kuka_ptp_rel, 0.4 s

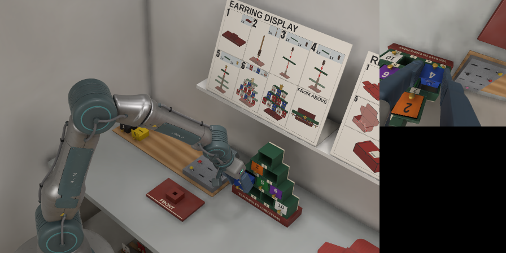R joints 28 14 113 24 32 -47, 545 -216 115, 44 1 -90, -2 100 0, 42. Torso joints 26. Base. Camera -416 -935 1277, 57 54 -62, 69 -72 0

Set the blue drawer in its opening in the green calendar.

PTP_REL {A1 -1.31, A2 2.60, A3 -3.40, A4 -1.30, A5 0.33, A6 2.45}
GRIP(39.0)
